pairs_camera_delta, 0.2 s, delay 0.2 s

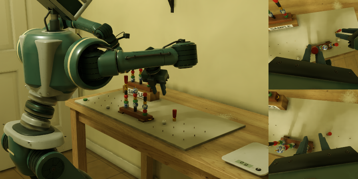R 115 9 1654, 25 72 65, 88 12 -46, 36. L -35 -99 1735, 49 80 36, 25 26 -93, 15. Base. Camera 590, -1 -96 -26

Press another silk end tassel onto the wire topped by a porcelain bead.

R: position x=+51 y=+36 z=-11 rotation rx=+0.0 ry=+1.0 rz=+0.3 | L: position x=+20 y=+39 z=-52 rotation rx=-0.6 ry=+0.7 rz=+0.3 grip=-15 | base forward=+0 left=+0 turn_left=+0.0
